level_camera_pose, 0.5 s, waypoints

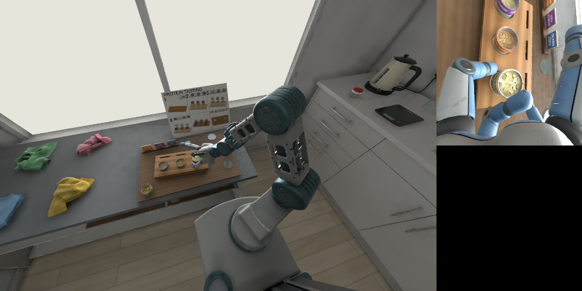R -115 682 441, -59 77 26, 40 -1 92, 64, tips 0 -42 157, 116 0 144, 0 41 158, 23 0 98. Base. Camera 767, 0 79 61, 100 0 0
R471670360441577526540499592064t500500500i500500500m500500500r500500500 B500500500

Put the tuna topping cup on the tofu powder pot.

R479663362441577526540499592063
